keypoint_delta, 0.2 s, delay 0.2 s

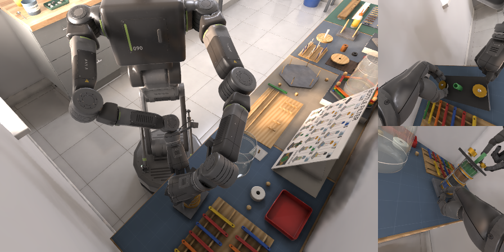R -36 883 431, 7 98 -19, 29 -20 -93, 0, tips 32 78 95, 29 110 121, 6 40 64, -10 37 59, -22 37 54. L -35 723 281, 1 100 0, 100 -1 -2, 21, tips 15 -28 124, 24 -64 125, 6 -65 125, -10 -40 66, -21 -39 60. Base. Camera 893, -1 79 61, 100 2 0

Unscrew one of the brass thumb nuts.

R500505500497501507498503507t500500500i500488504m500500501r500500500l500500501 L501501501478500513523499485t501484495i499507498m500508496r500500495l501499495 B500500500
